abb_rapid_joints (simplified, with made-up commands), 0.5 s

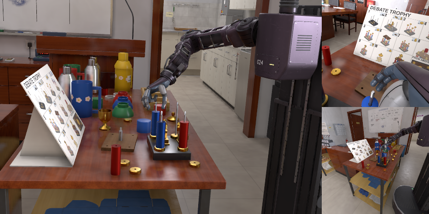R joints 52 74 -77 127 28 -45 102, 450 -195 910, 14 49 -86, 96 -29 -1, 41, tips 13 13 105, 20 66 105, 5 67 106, -9 34 55, -18 33 50. Torso joints 683. Base. Camera 1051 1065 1245, -43 -87 -23, -90 43 5
MoveAbsJ [51.7,73.8,-77.5,127.1,28.1,-44.9,102.4], v10, fine, tool0;
g_MoveTo 41.3;
Set_thumb [12.5,12.7,104.5];
Set_index [20.1,66.4,105.4];
Set_middle [5.2,66.6,105.5];
Set_ring [-8.5,33.6,55.2];
Set_little [-17.7,33.0,49.6];
Set_torso [682.7];
Set_base [0.0,0.0,0.0];

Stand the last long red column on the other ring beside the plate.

MoveAbsJ [65.8,52.0,-80.9,111.0,42.1,-56.9,82.1], v300, fine, tool0;
g_MoveTo 42.1;
Set_thumb [12.5,11.7,104.5];
Set_index [20.3,67.0,105.2];
Set_middle [5.2,67.3,105.5];
Set_ring [-8.6,33.6,55.1];
Set_little [-17.7,33.0,49.5];
Set_base [0.0,-0.1,0.0];
